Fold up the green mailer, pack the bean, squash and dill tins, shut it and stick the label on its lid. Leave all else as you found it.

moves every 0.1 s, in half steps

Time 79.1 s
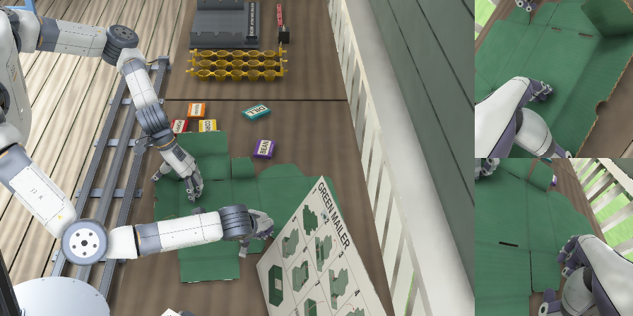C536 R501781538505599511540488591028t516517607i516577607m506544574r490540566l479539560e414732491 L449779590478597510411476538096t516521620i521394624m503397624r487393622l472396602e408708671

Lt499483505
Lt498481506m502494502
Lt498479506m502493502
Lt498478506m503493502
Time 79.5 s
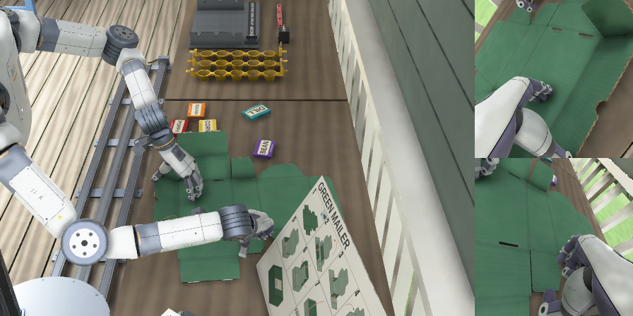C536 R501781538505599511539488591028t516517607i516577607m506544574r490540566l479539560e414733491 L449779590479597510410477538096t516520620i521394624m503396624r487393622l472396602e408709671

R508508499 Lt498477507m503493503
Lt497476506
Lt497475507m503493502
Lt497474507m503492501
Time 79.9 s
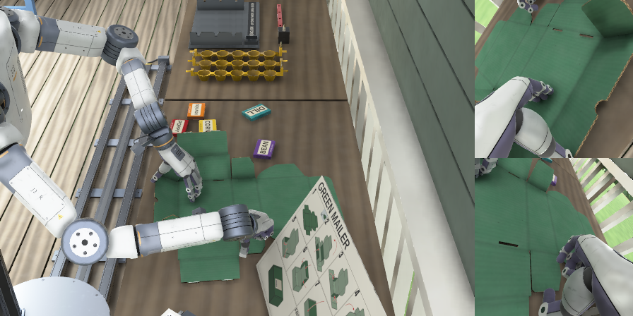C536 R501781538505599511539488591028t516517607i516577607m506544574r490540566l479539560e414732491 L449778591480597510410478538096t516518621i521394624m503395626r487393622l472396602e408709671

Lt497473507
R509508498 Lt497472507m504492500
R520520491500504502500 Lt497471507m504492500
R531532487500508502500 Lt496470507m504492500
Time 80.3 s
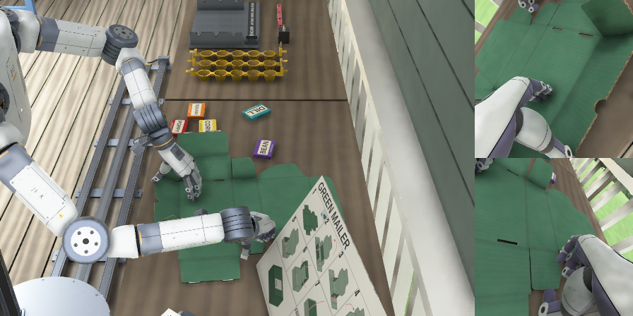C536 R503783537505599511541488590028t516517607i516577607m506544574r490540566l479539560e415732491 L449778591480597510410478538096t516515622i521394624m504392625r487393622l472396602e408709671

R526536491 Lt496470506m504493500
R515530497
R507518505 Lt496472505m504497501
R506510511 Lt496476503m504502502
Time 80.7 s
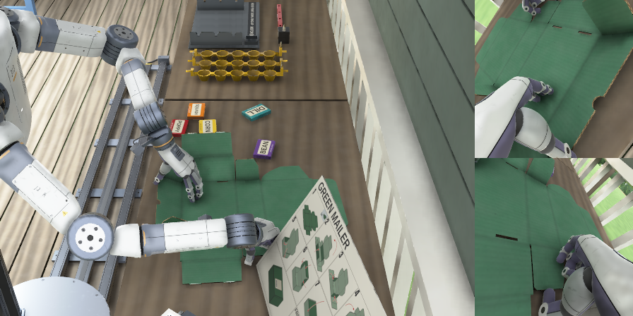C536 R505786536506599510543488590029t516517607i516577607m506544574r490540566l479539560e417732494 L449779590480598509410478537096t515509624i521394624m504385624r487393622l472396602e408709671

R505510517502500502500 Lt496478503m504504503
R505508519504500503500 Lm504506503
R503502517516500503500 Lt497479503m504507503
R504496513528500503500 Lt497480503m504509503
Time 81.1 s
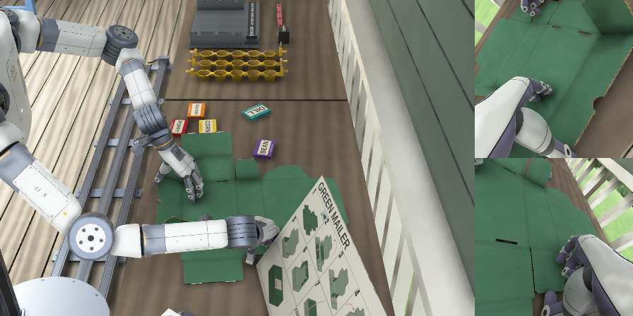C536 R505785538505598517543483589031t513515607i516577607m506544574r490540566l479539560e417732495 L449779590481598509410478537096t515510624i521394624m503387624r487393622l472396602e408709671

R504500503518502503500t504503499 Lm504510503
R504506499500502502500 Lm504511504
R504512503486500499500t505503498 Lt496479504m504512504
R502516511482500499500t505502499 Lt496479504m504513504
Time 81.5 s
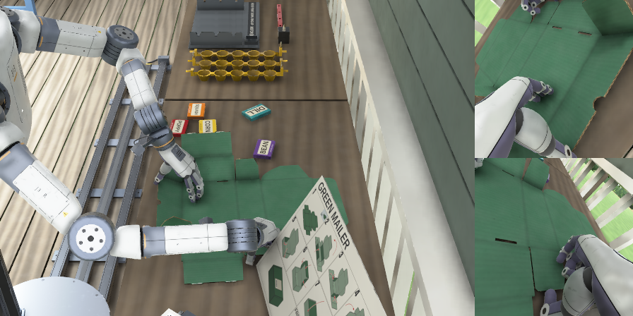C536 R505786537505599515543484589029t514517607i516577607m506544574r490540566l479539560e417732495 L449779590481598509410478537096t516511623i521394624m504388624r487393622l472396602e408709671

R503512519492500501500t505502499 Lm504514504
R502508523506500501500 Lm504515504
R502504523522500504500 Lt495479504m504516505
R501500518532500504500t506502498 Lt495479504m505517505
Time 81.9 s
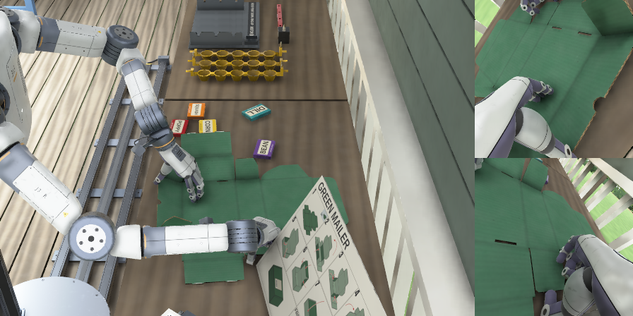C536 R505785538504598521543479588029t513516607i516577607m506544574r490540566l479539560e417732495 L450779590481598509410478537096t516512623i521394624m503389624r487393622l472396602e408709671

R499496514536500504500t507503498 Lm505517505
R499492514536500504500t508503498 Lm505518504
R499484516532500504500t509503498 Lt495478504m505518504
R498480520528500505500 Lt495478504m505519504
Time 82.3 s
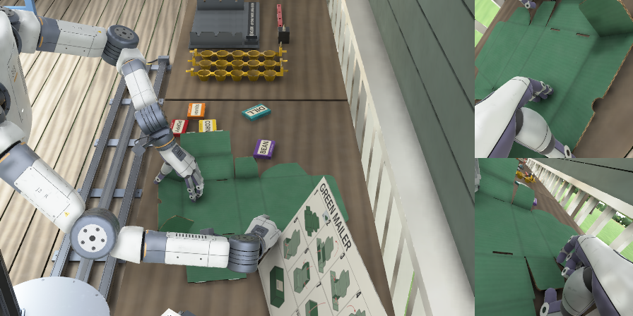C536 R505782539503591541543462582027t515518606i516577607m506544574r490540566l479539560e418732497 L450779590481598509410478537096t515513623i521394624m504393625r487393622l472396602e408709671

R500476520520502504500t508501499
R504474511514502503500t498498501e494502491 Lt496479504m503514503
R504476511t495497501e494500489
R503480515 Lm501510502
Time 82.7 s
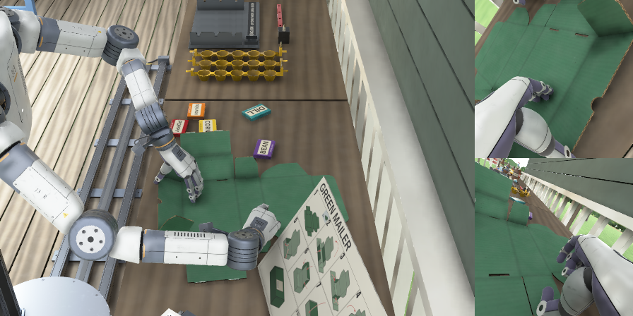C536 R504776543502586550544454577028t519518606i516577607m506544574r490540566l479539560e417733497 L450779590480598509410478538096t514512623i521394624m507399626r487393622l472396602e408709671

R505482519496500501500t497499500 Lm501508502
R506484523492500499500 Lm501506502
R507486528489498496500 Lt497479504m500505502
R504490531487496494500 Lm500504502
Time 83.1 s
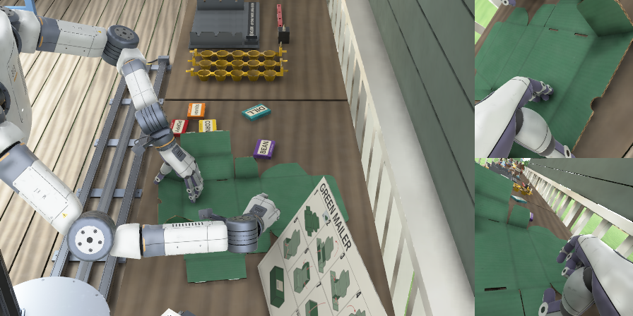C536 R505771547503589546543457580028t516517606i516577607m506544574r490540566l479539560e416733496 L450779590480597510410478538096t514512623i521394624m506399626r487393622l472396602e408709671

R505492540485492491500 Lm499503503
R504496545484490489500 Lm499502503
R505504552482490487500 Lt498480504
R505512552480490486500 Lm499501502
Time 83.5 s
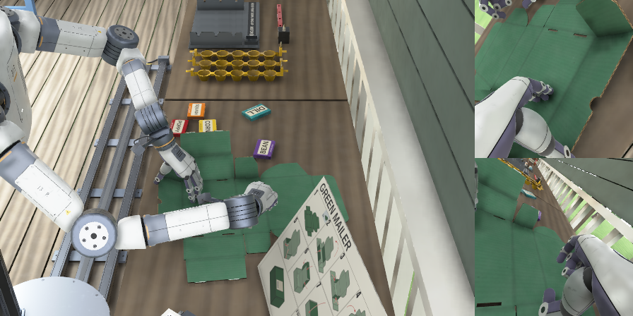C536 R505770557509594534533465588028t516517606i516577607m506544574r490540566l479539560e417733498 L449779590480597509410478539096t514512623i521394624m505398626r487393622l472396602e408709671

R502520553478488488500 Lm499500502
R503526551477488490500 Lt499480504m499499502
R502532547476488489500 Lm499498502
R502536543476488489500 Lt499481504m499497502
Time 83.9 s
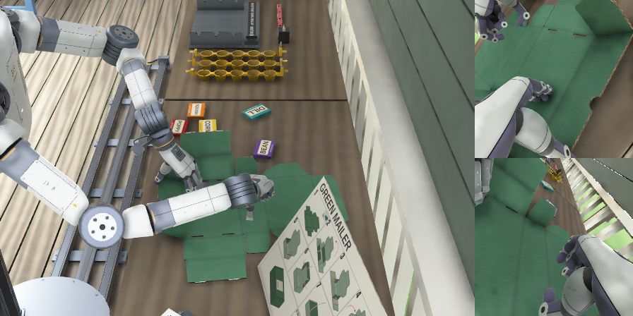C536 R504775567515597518523479595028t516517606i516577607m506544574r490540566l479539560e420733504 L449779590480597509411478539096t514511623i521394624m505398626r487393622l472396602e408709671

R502540533479488490500 Lt500481504m499496502
R503540527483488491500 Lt500482504m499496501
R503540519487488492500 Lm499495501
R503536515493488493500 Lm499494501
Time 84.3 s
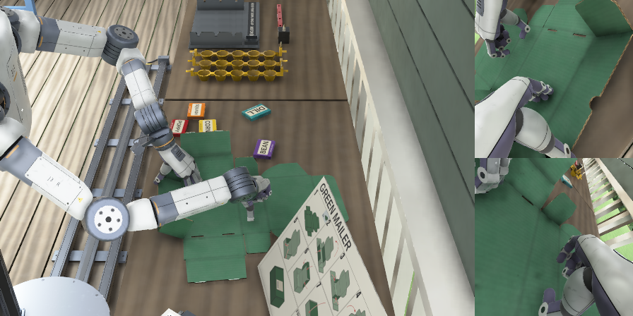C536 R504782572521597509513488598028t516517606i516577607m506544574r490540566l479539560e421733509 L449779590480597509411478539096t514511623i521394624m505397626r487393622l472396602e408709671

R504526509497492495500 Lt500483503
Lm498493501
Lt500484503m498492501
hold
Lt500485503m498491500
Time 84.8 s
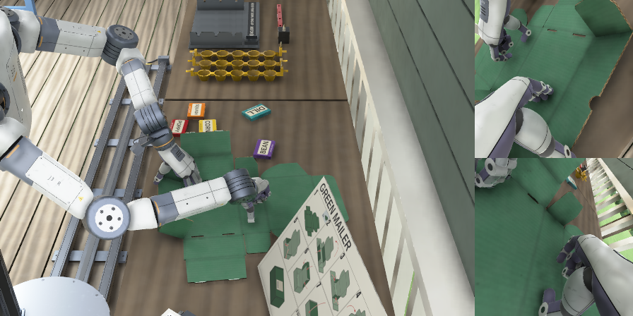C536 R504783573522597509510489599028t516517606i516577607m506544574r490540566l479539560e421733510 L449779590480598509411478539096t515510624i521394624m504397625r487393622l472396602e408709671

Lt500486503m498490500
hold
R506508501 Lt500487503m498489500
hold
Lm498488500
Lt501488503m498487499
hold
Lt501489503m498486499
R506506499 L501532506
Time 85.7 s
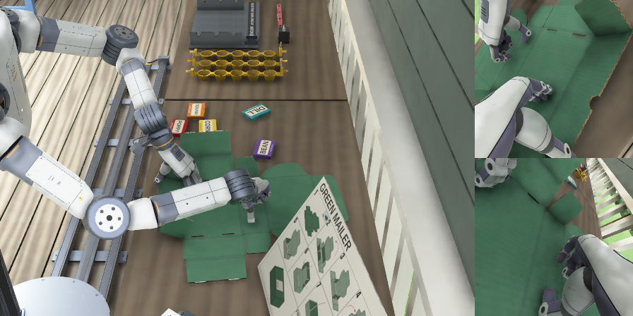C536 R504784573522597509510489599028t516517606i516577607m506544574r490540566l479539560e421733510 L449779590480598509411478539096t515510624i521394624m504397626r487393622l472396602e408709671

R507488493500502502500 L501508506t500490503m498485499
R509466483501504504500 L503476507m498484498
R510464455502510509500 L505448505t500494501
R508478422504518513500 L502426498501502504500t500507498m501504500
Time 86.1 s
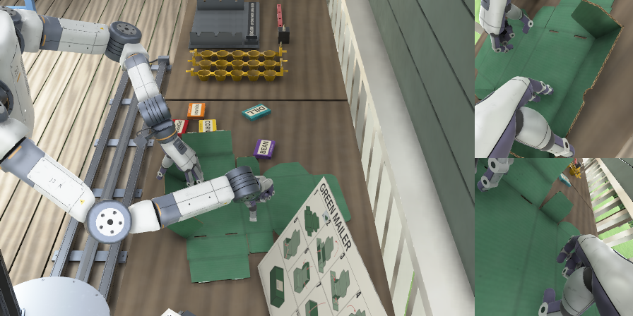C536 R506778566518598508516489598028t516517606i516577607m506544574r490540566l479539560e422732506 L450771591476596511412474539096t515500626i521394624m502381624r487393622l472396602e409706672

R503490403505524515500 L505434495498512500500t500511497m502510501
R507494398505524515500 L520450491494524497500t500511497m502511501
R510498400505524517500 L537472488491538494500e505476505
R512502403505524517500 L548486484488550490500
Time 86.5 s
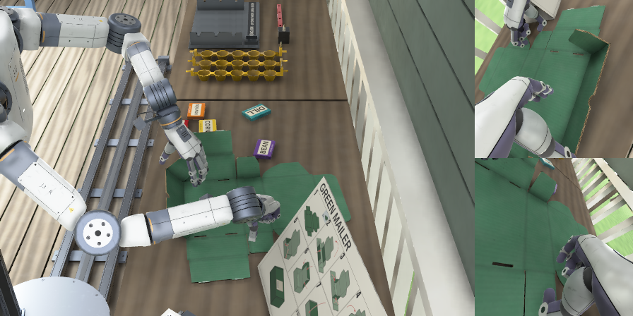C536 R506777548510599510533488594028t516517606i516577607m506544574r490540566l479539560e419730496 L453762589480597511419478554096t515511623i521394624m504392625r487393622l472396602e411700673

R507518426504518513500 L550494483484556487500
R502536454503510507500 L550494483484558487500
R500534480502504502500 L550500485484556487500
L547508486486552487500
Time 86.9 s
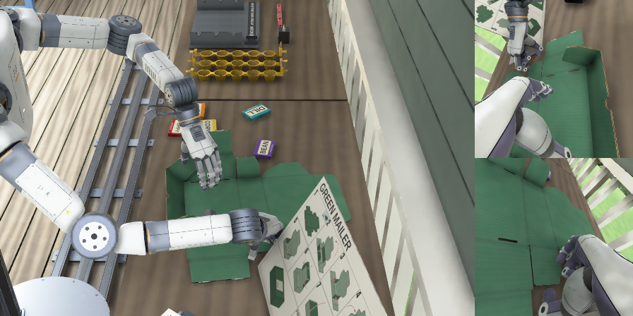C536 R507782536505599512542487590028t516517606i516577607m506544574r490540566l479539560e418730494 L466761585494600504449493586096t515512623i521394624m504393625r487393622l472396602e411700672

R502502500498502500500 L537530488490542490500
L522554492493528493500
L509576496497516495500
L504588501498506498500e492542478
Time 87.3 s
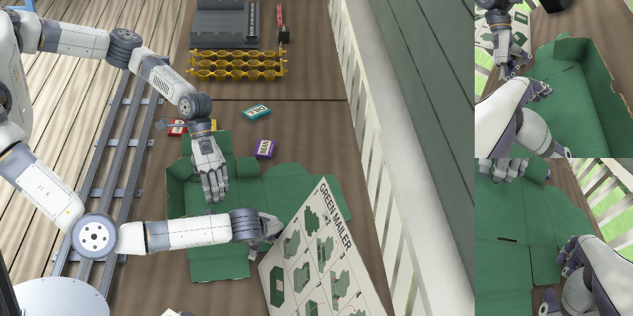C536 R507782536505599511543488590028t516517606i516577607m506544574r490540566l479539560e418730494 L470773583498600501466499594096t515512623i521394624m504393625r487393622l472396602e411708666

L500576500
L500558502
L498544500
L498540502
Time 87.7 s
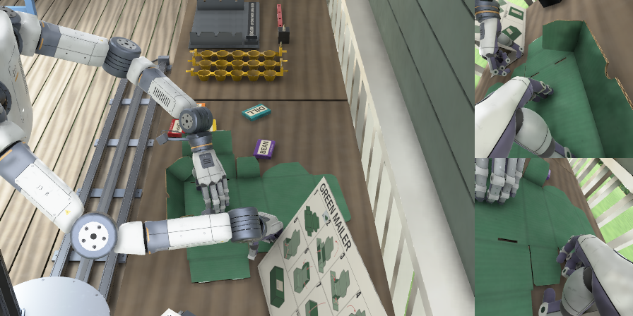C536 R507781537505599511542488590028t516517606i516577607m506544574r490540566l479539560e418730494 L471782583500600498466502594096t515512623i521394624m505395624r487393622l472396602e410714663

L495542503
Lm499498502
L497540506
Lt501497501m498496503
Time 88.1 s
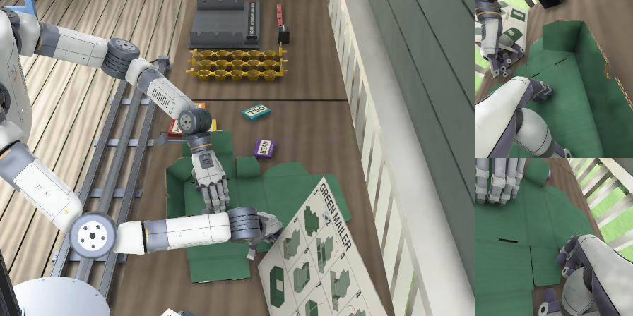C536 R506781537505599511542488590028t516517606i516577607m506544574r490540566l479539560e418730494 L471783582501600497466503594096t515515622i521394624m505396624r487393622l472396602e409715663

hold
R506506499 Lt501496501m498495503
hold
Lt501496501m498494502
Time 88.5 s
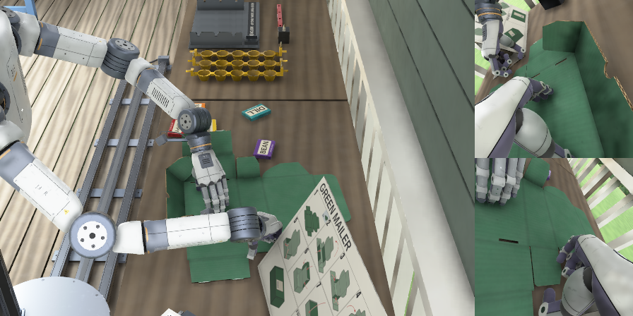C536 R506781537505599511542488590028t516517606i516577607m506544574r490540566l479539560e418730494 L471782583502600497466504594096t515514622i521394624m505396625r487393622l472396602e409715663

Lt501495501
Lm497494502
Lt501495501m497493502
Lt501495501
Lt501494501
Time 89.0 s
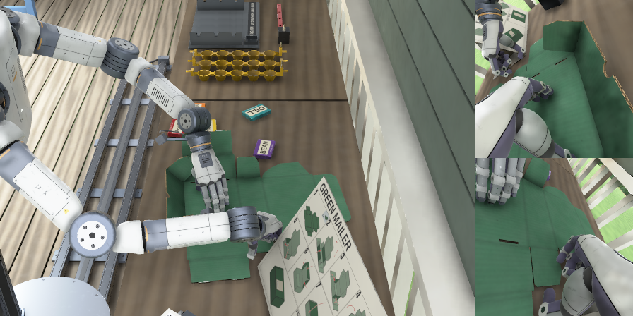C536 R506781537505599511542488590028t516517606i516577607m506544574r490540566l479539560e418730494 L470782583502600497466504594096t515512622i521394624m505394626r487393622l472396602e409715663

Lt501495501
Lt500496501m496494500
Lm496494500
hold
R507512495500498502500 Lm496493500
R508524491502496502500 Lt501495501
R508534489502496500500 L498540502m496492499
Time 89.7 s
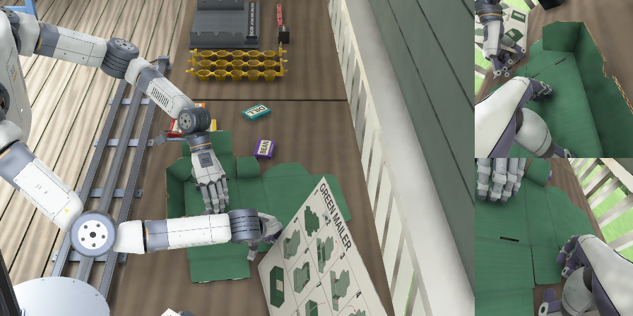C536 R506783536505599511541488590028t516517606i516577607m506544574r490540566l479539560e419730494 L470782583502600497466504594096t515512622i521394624m504395626r487393622l472396602e409715663

R505532493 L498536502
R501524496 L500530502
R494516497500500502500 L500524500
R489512496 L498520500
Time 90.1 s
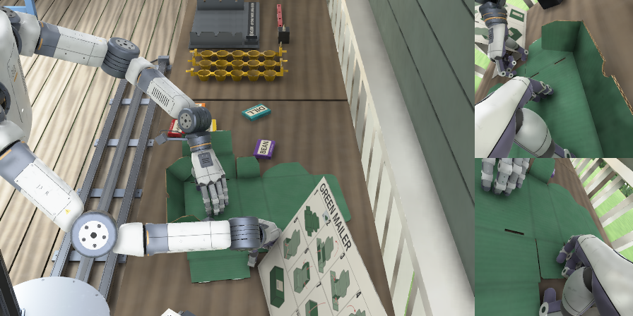C536 R506786535505599511540487591028t515518606i516577607m506544574r490540566l479539560e418731495 L470782583501600498466502594096t515511623i521394624m504393625r487393622l472396602e409715664

R484510497 L494520499
R480510496e480506478 L488520500t502497501
R476510496500502502500t502498501 L480518500m499499501
R472510497t503497501 L471518501505502505500t504498501m500501501
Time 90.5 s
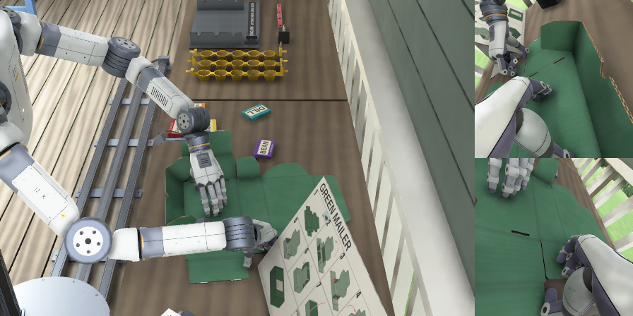C536 R502786534505599511541488591027t514518606i516577607m506544574r490540566l479539560e415732491 L468782583500600499466501594096t513509623i521394624m501387624r487393622l472396602e409714665

R467510500502504500500t504497501 L467518502t505498501m501503501
R465510500 L467518504503502505500m502505501
R467512500t505498500 L469518504503502505500t506499500m502507502
R472512499 L471518505m503508502
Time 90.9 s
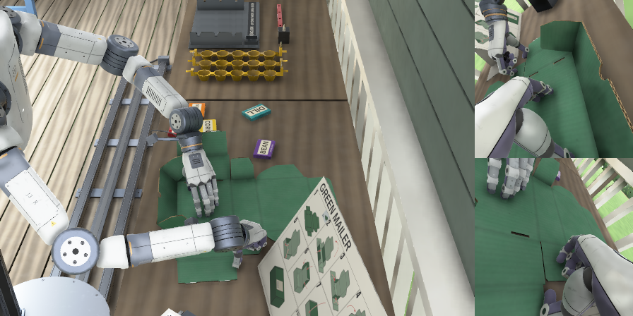C536 R496786534505599511542488590029t515516607i516577607m506544574r490540566l479539560e409735486 L463782583500600499468501595096t514510623i521394624m500386624r487393622l472396602e407714668

R476512500502502502500 L475518504504502503500m503510502e499498508
R486508499t504499500 L483520503m504511503
R502502500 L489526504t504498501m504512503
R520492504 L491532504m504513503
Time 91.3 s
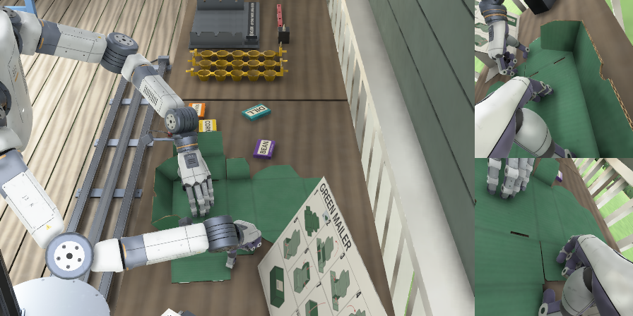C536 R494786534504599511542488590029t517516607i516577607m506544574r490540566l479539560e407735484 L461782583501600499468502595096t516511622i521394624m502388624r487393622l472396602e407713670

R539478511 L491536504m504514503
R544472514500502500500t499501500 L491540506m504514503
R528484511t497501500 Lm505514503
Lt502495501m504514503
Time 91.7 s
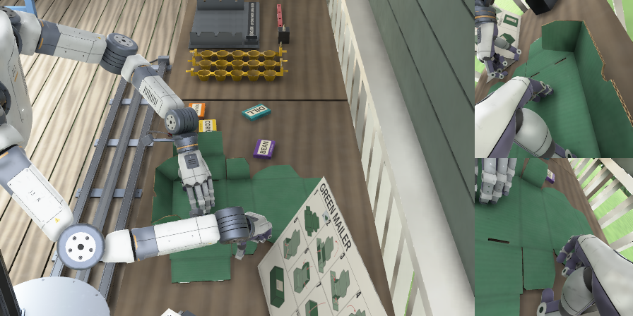C536 R500781536505599511543488589029t518516607i516577607m506544574r490540566l479539560e412733488 L461783583501600498468502595096t517513622i521394624m503390624r487393622l472396602e407714669

Lm504515503
Lt501495501m504516503
Lm504517504
Lt500495501
R502502500 Lm504518504
Lm504519504
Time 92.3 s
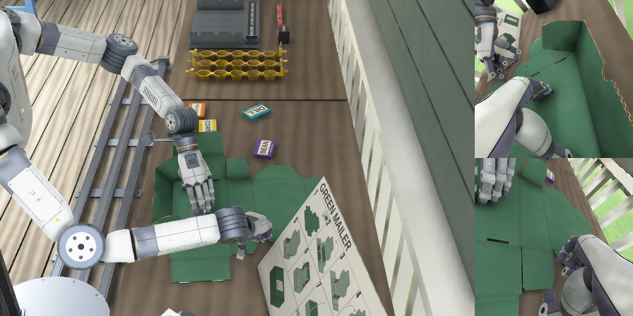C536 R500781537505599511543488589029t516517607i516577607m506544574r490540566l479539560e412733488 L461783583502600498467502594096t517513622i521394624m504390624r487393622l472396602e407714669

Lt499495501m504520503
hold
Lm504521503
Lt498494501
Lt498494501m504522503
hold
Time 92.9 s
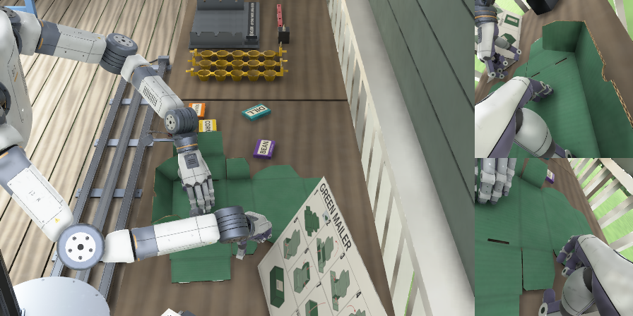C536 R500781536505599511543488589029t516517607i516577607m506544574r490540566l479539560e412733488 L461782583502600497467503594096t516513622i521394624m505393625r487393622l472396602e407714669

Lm502520503
hold
Lt498494501m501516503
Lm501513503
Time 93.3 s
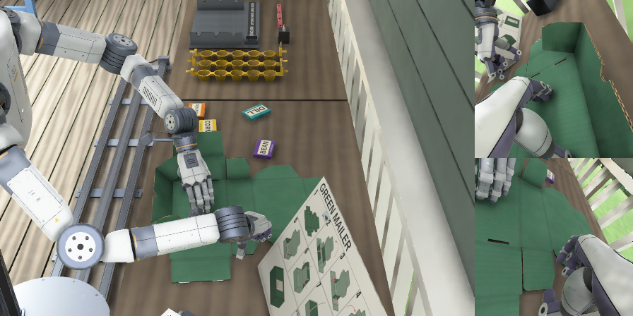C536 R500781537505599511543488589029t516517607i516577607m506544574r490540566l479539560e412733488 L461782583502600497468504595096t515513622i521394624m505401625r487393622l472396602e406714670

Lm501510503
Lm501508504
Lm501507504
Lm500505504
Lm500504503
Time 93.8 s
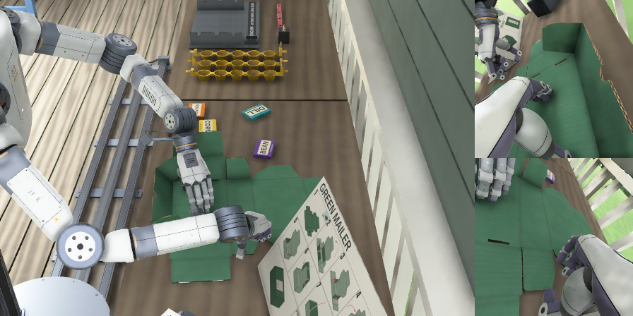C536 R500781537505599511543488589029t516517607i516577607m506544574r490540566l479539560e412733488 L461782583502600496468504595096t515512622i521394624m505400626r487393622l472396602e406714670

R507514497 Lm500503503
R511528494500502500500 Lm500501502
R511532494500504500500 Lm500500502
R507528497 Lm500499502
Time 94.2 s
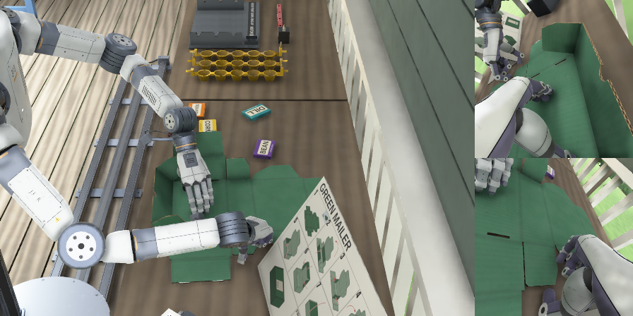C536 R501785536505599511545488589029t516517607i516577607m506544574r490540566l479539560e412733489 L460782583502600496468504595096t515512622i521394624m505400626r487393622l472396602e406714670

R506520503 Lm500498502
R504512509 Lm500496502
R504506513 Lm500495501
R503506515 Lm500494501
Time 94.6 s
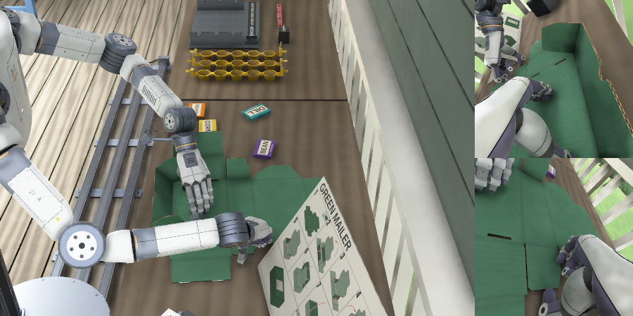C536 R500786538506599511545488589029t516517607i516577607m506544574r490540566l479539560e412734490 L460782583502600497468504595096t515511622i521394624m505399626r487393622l472396602e406714670

R504500511512500502500 Lm500493501
R505492505526500503500 Lm499492501
R506496499522500502500t501502499 Lm499491501
R507504493504500501500 Lm499490500
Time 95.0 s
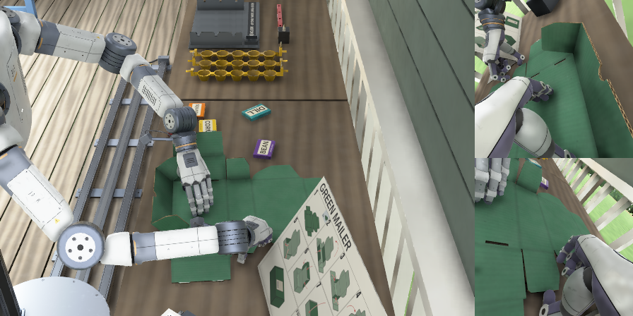C536 R500784538505597522545478587030t515516607i516577607m506544574r490540566l479539560e412735491 L460782583502600497468504595096t514511622i521394624m504399626r487393622l472396602e406714670

R507512495488500500500t502502498 Lt500496501m499489500
R506516501480500500500 Lm499488500
R504514509488500500500t500499500 Lm499488500
R506508513504500501500t499499500 Lm499487499
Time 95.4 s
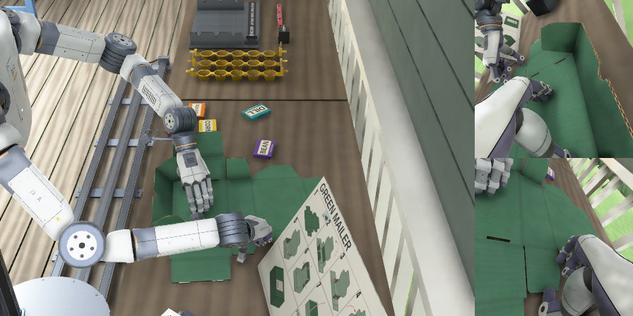C536 R500785538506599513545486588028t516517606i516577607m506544574r490540566l479539560e412734490 L460782583502600497468503595096t514510622i521394624m504396626r487393622l472396602e406714670

R504504511518500501500 Lt501497501m499487499
R505502505528500503500 Lm500489499
R504498499532500504500
R505494497534500504500
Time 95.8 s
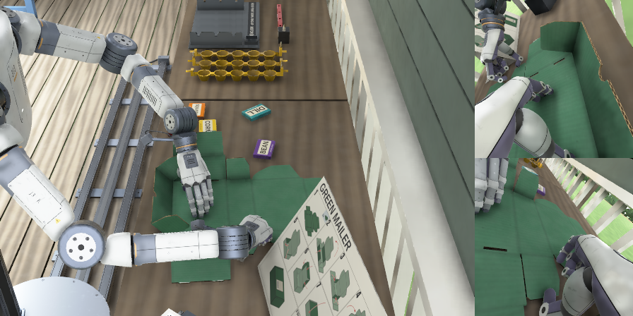C536 R500784540504595531545470584028t516517606i516577607m506544574r490540566l479539560e412736492 L460782583501600498468502595096t514511622i521394624m504387624r487393622l472396602e407714669

R505486497532500502500 Lt502496501m500497500
R506480501528500501500 Lm500500501
R505476505522500502500 Lt502496501m500503502
R504472509516500503500 Lm500505502
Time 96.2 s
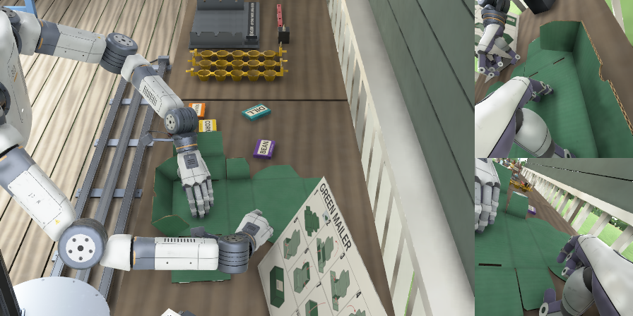C536 R500778541503587549545455577028t516517606i516577607m506544574r490540566l479539560e412737494 L460783583501600499468501595096t515511622i521394624m504384624r487393622l472396602e407714669

R504474511 Lm500507502
R504478513 Lm500509503
R504488511 Li501500500m500511503
Lt502496501m500512503
